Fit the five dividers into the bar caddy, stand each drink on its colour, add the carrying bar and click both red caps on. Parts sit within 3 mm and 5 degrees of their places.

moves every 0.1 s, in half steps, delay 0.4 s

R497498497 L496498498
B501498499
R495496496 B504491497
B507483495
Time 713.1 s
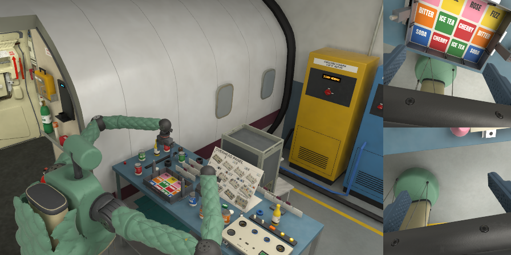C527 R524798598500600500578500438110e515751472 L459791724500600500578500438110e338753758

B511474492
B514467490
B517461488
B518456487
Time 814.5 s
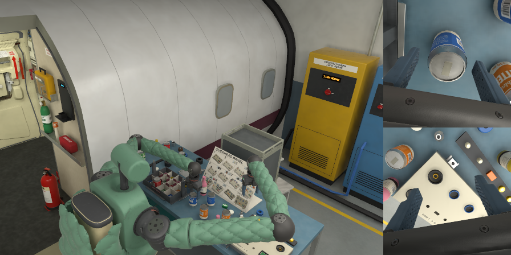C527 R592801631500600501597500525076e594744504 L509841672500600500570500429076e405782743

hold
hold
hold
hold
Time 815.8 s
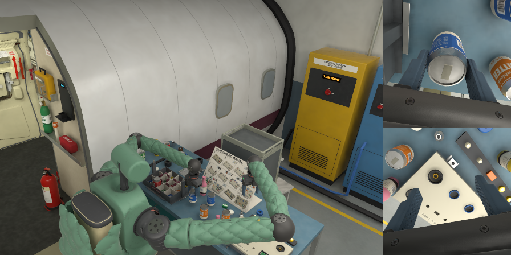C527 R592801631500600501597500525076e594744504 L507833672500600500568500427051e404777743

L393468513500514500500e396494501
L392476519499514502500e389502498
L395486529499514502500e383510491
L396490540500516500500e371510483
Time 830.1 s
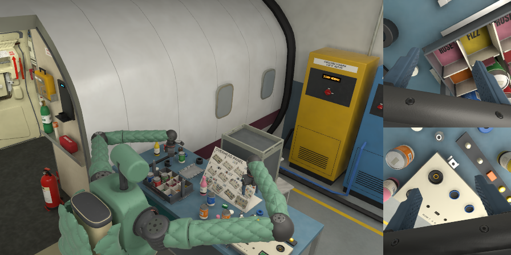C527 R592801631500600500597500525076e594745504 L469827756500600499507499400076e343776741

L533498592502494501500e577498513
L531500582503494499500
L523496565
L516496547503498499500
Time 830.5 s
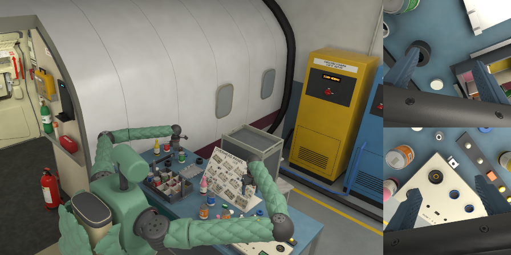C527 R592801631500600500597500525076e594745504 L476827777500600499512499401076e353776743

L507496523
hold
hold
L499496497500498500500
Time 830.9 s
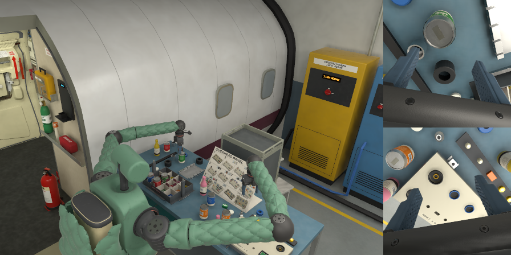C527 R592801632500600500597500525076e594745504 L483828796500600499516499401076e366776745

hold
hold
L507512499
L513530500
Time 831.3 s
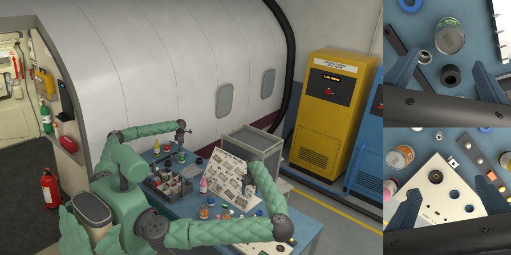C527 R591801631500600500597500525076e594745504 L484828799500600500516500401076e368776745

L516546499
L514552498e537524501
L507544499e532518502
L501528498
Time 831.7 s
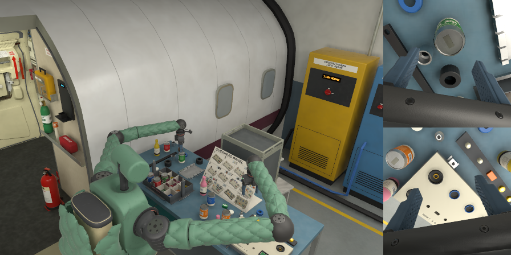C527 R592801631500600500597500525076e594745504 L484829799500600500517500402076e369776745

L499518497
L499506497
hold
hold
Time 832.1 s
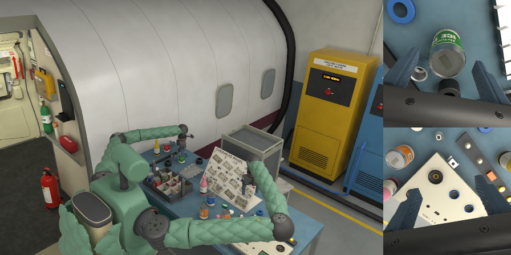C527 R592801632500600500597500525076e594744504 L487840800500600500517500401076e372780745

L499496497500502500469
hold
hold
hold
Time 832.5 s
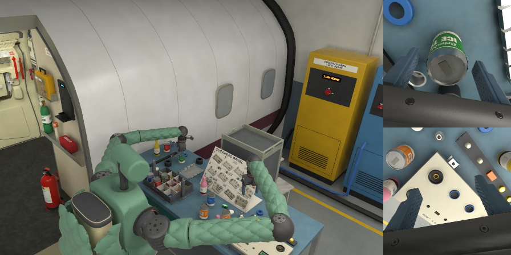C527 R591801631500600500597500525076e594745504 L487843800500600500517500402076e372781745

hold
L499496497502498501492
hold
hold
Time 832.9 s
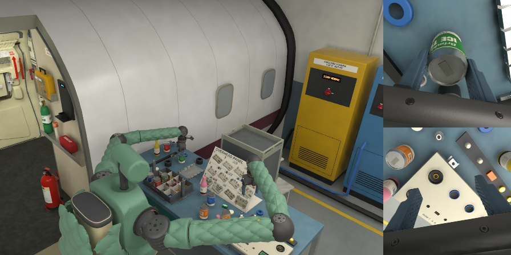C527 R592801631500600500597500525076e594745504 L487843800500600500516500401052e372781745

hold
L501474498
L500448496
L496420485
L490406469e499468502
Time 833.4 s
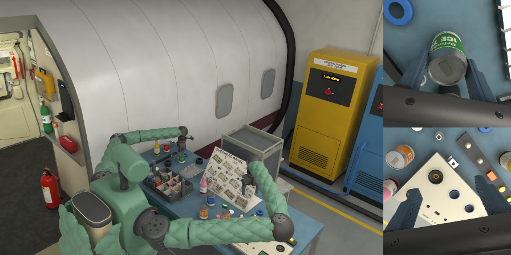C527 R592801631500600500597500525076e594745504 L487843800500600500517500401051e372781745

L484406449500498500500e489466499
L479420431
L476436417498498499500
L474456409498498499500
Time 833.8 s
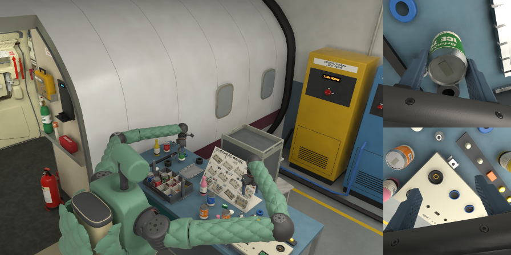C527 R592801632500600500597500525076e594745504 L487834799500600500517500401051e371778745

L472466402
L471474399499498502500e469494495
L470482398499496502500e476494495
L470486396e476502495
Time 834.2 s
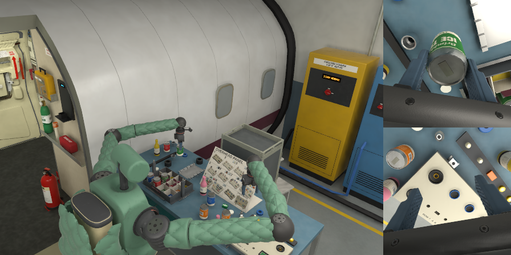C527 R591801631500600501597500525076e594745504 L483817785500600501519501402051e362772745

L470490396498498499500e480502495
L470496396e480502495
L470498398498498499500e486504496
L470498396497498501500e488500497
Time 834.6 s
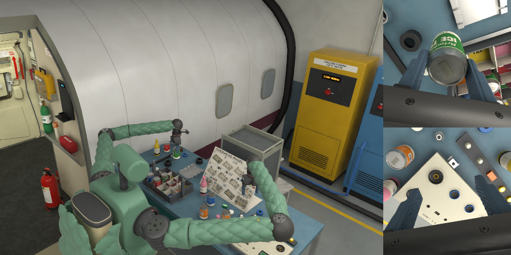C527 R592801631500600500597500525076e594745504 L477811764500600501520501402051e352770743

L470500396497498501500
L470502396500498500500
L470502396500498500500
L469504395
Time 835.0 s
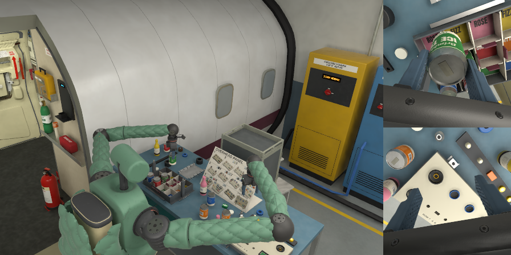C527 R592801631500600500597500525076e594744504 L470810742500600501522501402051e344770741

L471510401497498501500
L474514409497496501500e505502502
L480520429
L488520455
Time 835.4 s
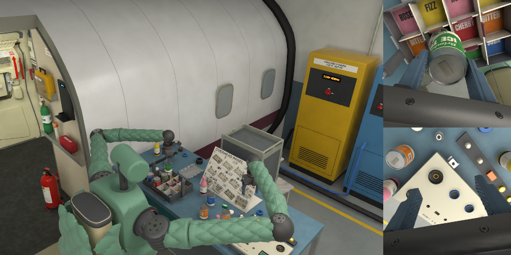C527 R592801631500600500597500525076e594745504 L464811720500600501523501403051e340771740

L495512478
L497502492
hold
hold
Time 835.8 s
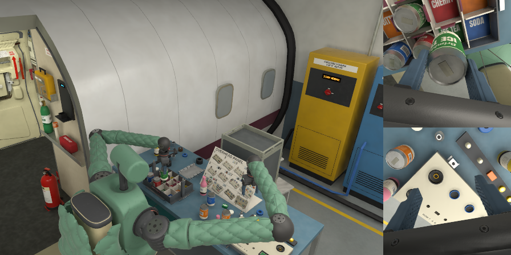C527 R592801631500600500597500525076e594745504 L458815701500600500525500403051e339771739

L499514497
L499536497
L499554497
L499560497501500498500
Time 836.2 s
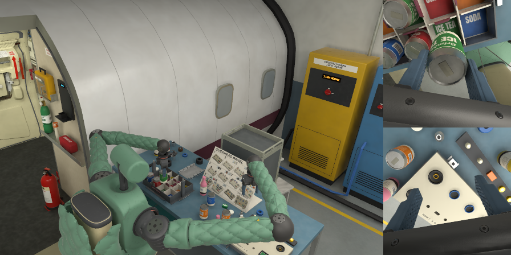C527 R592801631500600500597500525076e594745504 L458817698500600500525500403051e339772739

L499568497e504526502
L499566497e508524502
L498552499e508520502
L498536499e513514501
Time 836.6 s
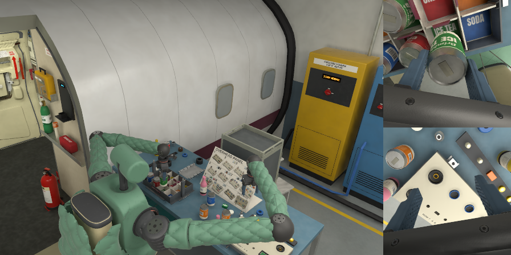C527 R592801631500600500597500525076e594745504 L458826698500600500525500403051e339775739

L499520497
L499508497500500500510
L499500497500500500509
hold
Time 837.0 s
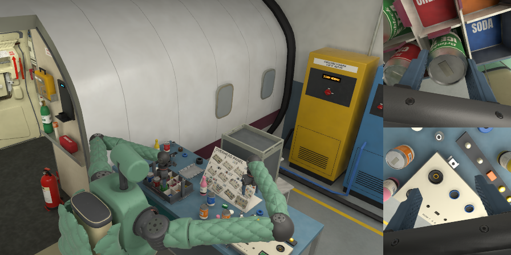C527 R592801631500600500597500525076e595744504 L458840698500600500525500403051e338780739

hold
hold
hold
hold
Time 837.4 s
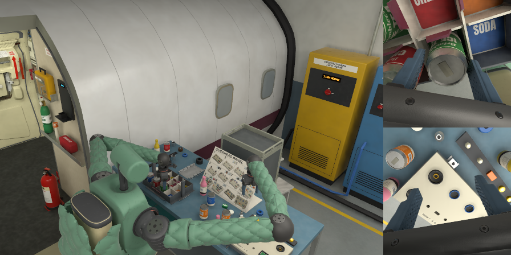C527 R592801631500600500597500525076e594745504 L458842698500600500525500403061e338781739

hold
L498474499
L502450496
L519436482
L540430465
L556446444e597482524
L563468430500500500516e614486524
L569480422e627494521
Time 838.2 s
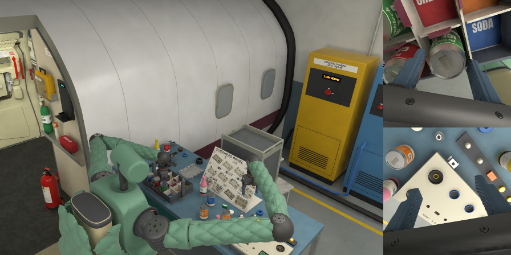C527 R592801631500600500597500525076e594745504 L458837698500600500525500403060e339779739

L570488420e630500513
L572490425500500500500e628500508
L577494432e629500502
L584496451
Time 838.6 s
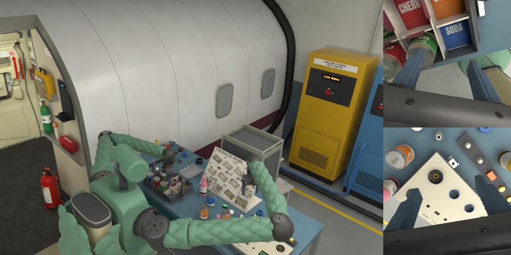C527 R592801631500600500597500525076e594745504 L469826687500600500525500403060e357775744

L592496467
L598498488
L600500502
L599500514e581504482
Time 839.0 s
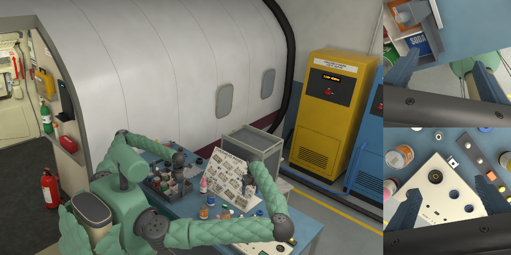C527 R592801631500600500597500525076e594745504 L486824671500600500525500403076e385774746

L598502521e576504482
L594504521e573508480
L587506516e569510479
L568510509e557512480
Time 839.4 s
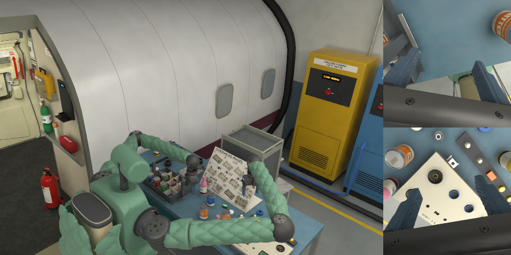C527 R592801631500600501597500525076e594745504 L508825668499600500525500403076e407774743

L543510502
L519506502
L502500501
hold
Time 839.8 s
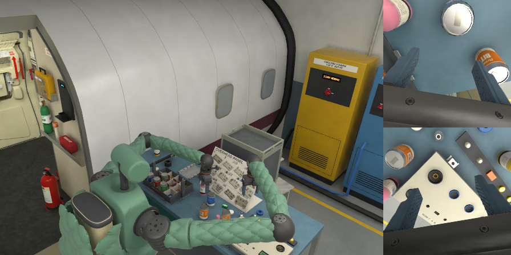C527 R592801631500600500597500525076e594744504 L529826671499600500525500403076e423774738

hold
hold
hold
L497498501
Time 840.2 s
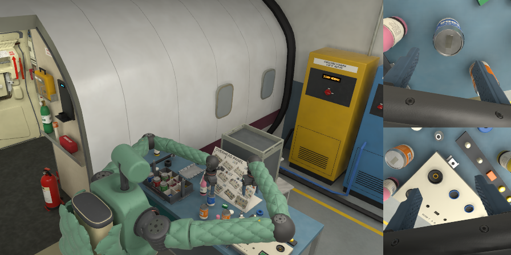C527 R592801631500600501597500525076e594744504 L536828672500600500525500403076e427775737

L497498503
hold
hold
hold
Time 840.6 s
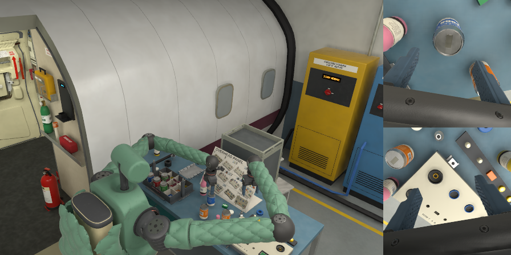C527 R592801631500600501597500525076e594745504 L536828672500600500525500403076e428775737

L502512501
L508530502
L512544503
L512550503
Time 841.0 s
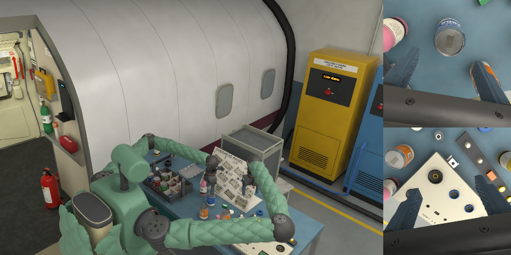C527 R592801631500600501597500525076e594744504 L536828672500600500525500403076e427775737

L506546501
L500530500
L496516500e509510495
L496506500
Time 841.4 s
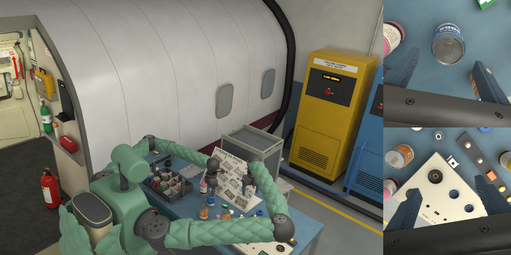C527 R592801631500600501597500525076e594745504 L538834672500600500525500403076e429779736

L497500501
hold
L497498501500500500469
hold
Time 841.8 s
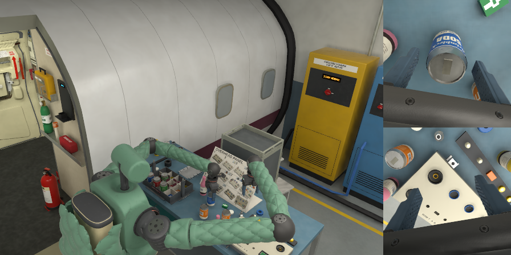C527 R592801631500600501597500525076e594744504 L539842673500600500525500403076e429783736

hold
hold
hold
hold
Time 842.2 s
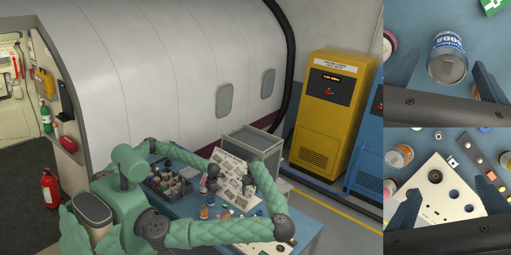C527 R592801631500600501597500525076e594744504 L539843673500600500525500403076e429783736

L498496499500500500492
hold
hold
hold
hold
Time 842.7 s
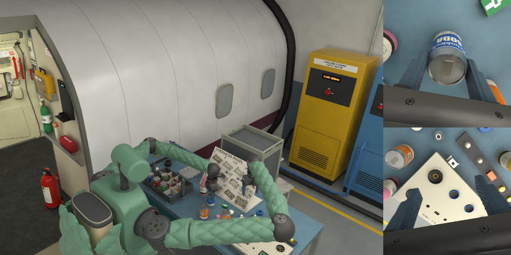C527 R592801631500600501597500525076e594744504 L539843673500600500525500403052e429783736

hold
L496494500
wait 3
L498476499
L496452500
L491426500
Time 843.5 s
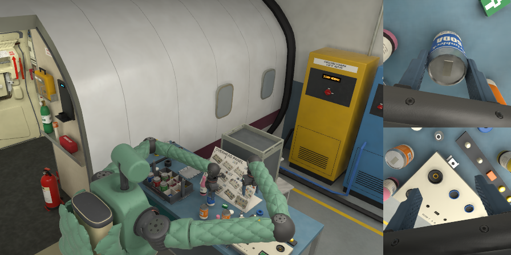C527 R592801631500600501597500525076e594744504 L539843673500600500525500403051e429782736

L481410498e497460503
Re502504514 L457414489e481460509
L433434478e468478512
L417452469e464486512
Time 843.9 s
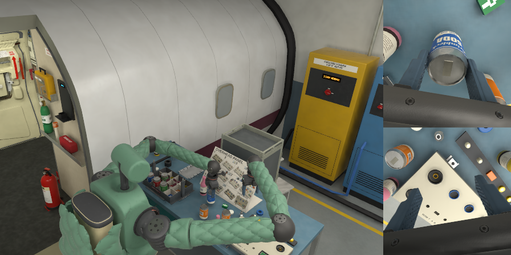C527 R592801631500600501597500525076e594744504 L538836673499600500525500403051e429780736

L411470464e458492514
L407482462e453500516
L407486468e452498513
L402492484
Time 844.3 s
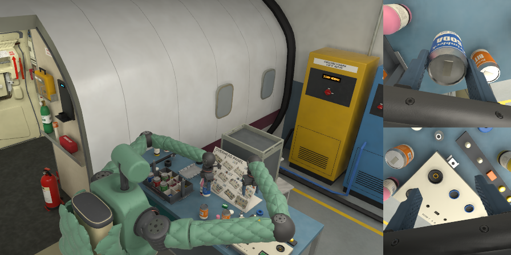C527 R592801631500600501597500525076e594744504 L528820670500600500525500403051e424772738

L403496502
L407496526
L411498545
L420498560e389506511
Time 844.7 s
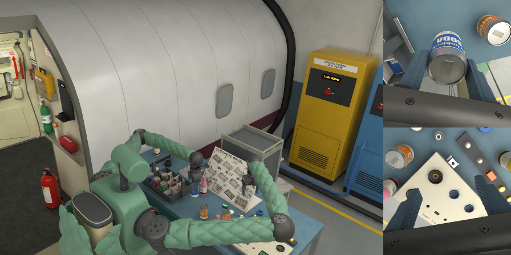C527 R592801631500600501597500525076e594744504 L508817662500600501525501403051e413769741

L425498567
L431496565
L435498560
L446496546
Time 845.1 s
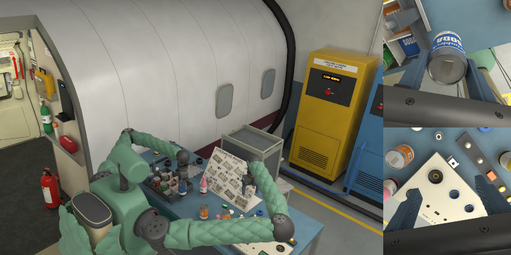C527 R592801631500600501597500525076e594745504 L488816669500600500525500403051e392770745

L458496529
L477496512
L493498501
hold
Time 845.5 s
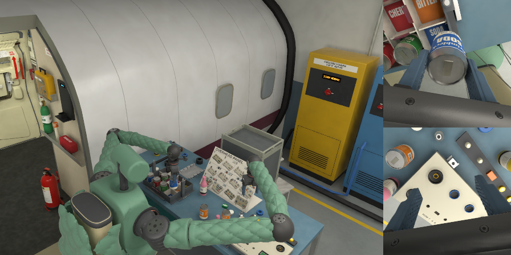C527 R592801631500600501597500525076e594744504 L474816683500600500525500403051e367771745

hold
hold
hold
hold
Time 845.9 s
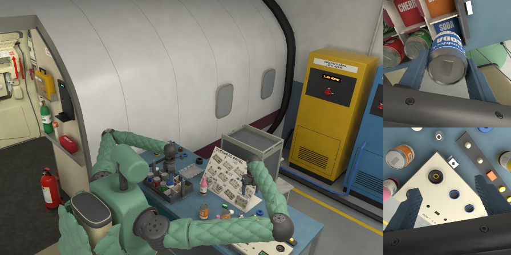C527 R592801631500600500597500525076e594744504 L470817686500600500525500403051e359772744

L499496497
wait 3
L499514497
L499536497e501514503
L498554499
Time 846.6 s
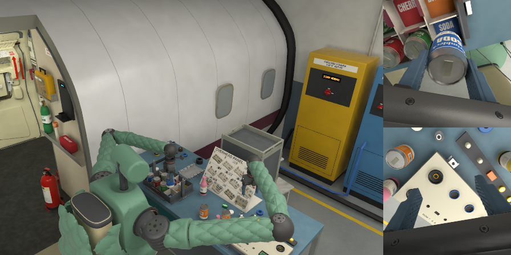C527 R592801631500600500597500525076e594744504 L470816686500600500525500403051e359772744

L498560499501500498500
L498566499
L498566499
L498552499
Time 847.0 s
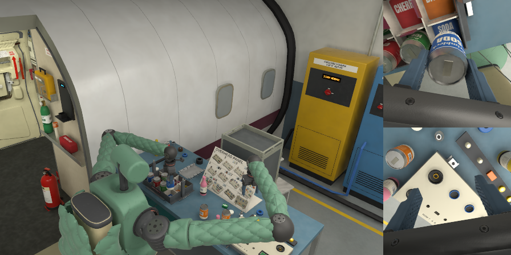C527 R592801631500600500597500525076e594745504 L470822685500600500525500403051e359773744

L498536499
L498518499
L497508497500500500510
L497502497500500500509
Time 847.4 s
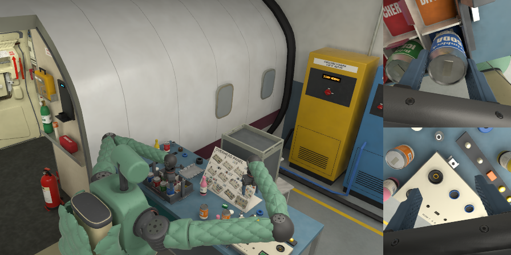C527 R592801631500600500597500525076e594745504 L470837686500600500525500403051e359780744

L498498499
hold
hold
hold
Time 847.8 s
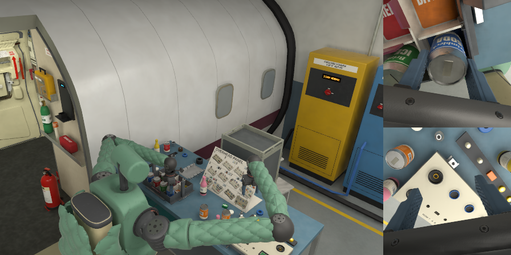C527 R592801631500600500597500525076e594745504 L470842685500600500525500403053e358783744

L498476499e506490501
L502452495e512480503
L520438481e538472509
L539440463
L560452446
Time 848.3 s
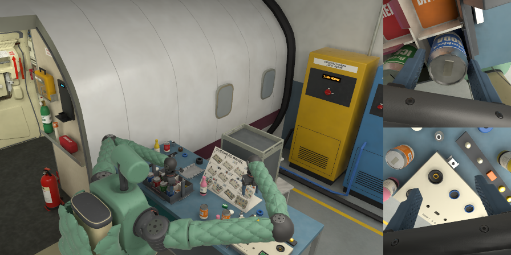C527 R592801631500600500597500525076e594745504 L470841686500600500525500403060e358783744

L573474437500500500516
L578490430
L578496430
L575498431e626500485
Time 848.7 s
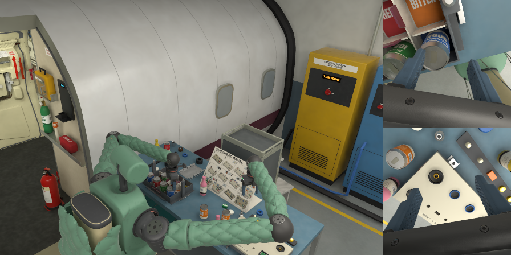C527 R592801631500600501597500525076e594746504 L476829680500600500525500403060e366778745

L575500431e621498481
L575500431
L574502430
L573496437
